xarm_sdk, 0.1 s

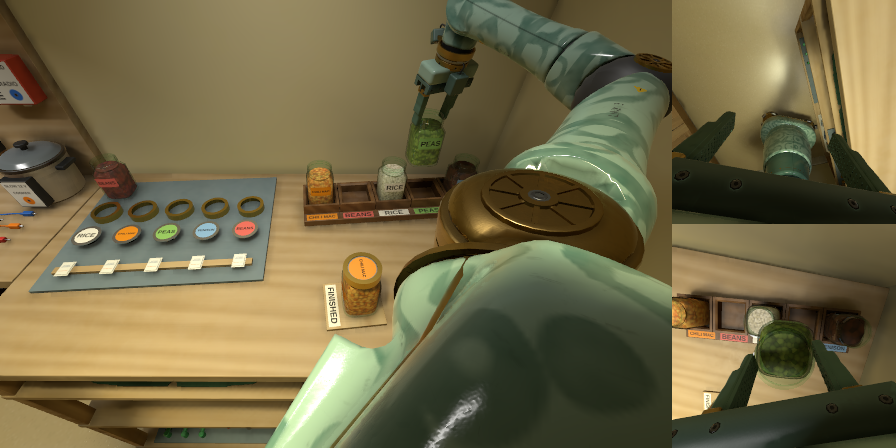R 236 -745 280, 15 -12 -98, -59 -81 1, 65. L 570 148 186, -3 0 -100, 0 -100 0, 110. Base. Head -59 45. Camera 88 -72 580, 36 -61 -70, -86 -51 0
right.set_servo_cartesian([235.8, -744.7, 279.7, 179.6, -10.9, -35.8])
right.set_gripper_position(499)
left.set_servo_cartesian([570.0, 148.0, 185.9, -179.8, 1.8, 0.0])
left.set_gripper_position(850)
base.move(0.0, 0.0, 0.0)
head.move(-59.3, 44.7)

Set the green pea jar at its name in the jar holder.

right.set_servo_cartesian([235.5, -743.6, 282.3, 179.6, -11.0, -35.8])
right.set_gripper_position(414)
left.set_servo_cartesian([569.9, 149.1, 185.9, -179.8, 1.9, 0.0])
base.move(-16.1, -9.0, 0.0)
